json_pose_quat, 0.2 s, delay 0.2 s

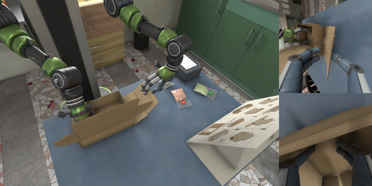R 466 -64 21, 3 16 -99, -95 32 3, 55, tips 0 -37 145, 12 36 146, -12 35 146. L 483 212 93, -5 -74 -67, 4 67 -75, 27, tips 0 22 145, 12 -22 147, -12 -22 147. Base. Camera 852 -83 640, -53 36 -77, 53 85 3
{"right": {"position": [0.466, -0.064, 0.021], "rotation": [0.059, -0.580, 0.810, 0.059], "gripper": 0.055, "thumb": [0.000, -0.037, 0.145], "index": [0.012, 0.036, 0.146], "middle": [-0.012, 0.035, 0.146]}, "left": {"position": [0.483, 0.212, 0.093], "rotation": [0.014, -0.029, -0.912, 0.408], "gripper": 0.027, "thumb": [0.000, 0.022, 0.145], "index": [0.012, -0.022, 0.147], "middle": [-0.012, -0.022, 0.147]}, "base": [0.000, 0.000, 0.000]}

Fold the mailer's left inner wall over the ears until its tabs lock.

{"right": {"position": [0.465, -0.065, 0.007], "rotation": [0.065, -0.579, 0.810, 0.059], "gripper": 0.058, "thumb": [0.000, -0.041, 0.147], "index": [0.012, 0.032, 0.149], "middle": [-0.012, 0.036, 0.146]}, "left": {"position": [0.479, 0.162, 0.131], "rotation": [-0.030, -0.045, -0.936, 0.349], "thumb": [0.000, 0.022, 0.146]}}
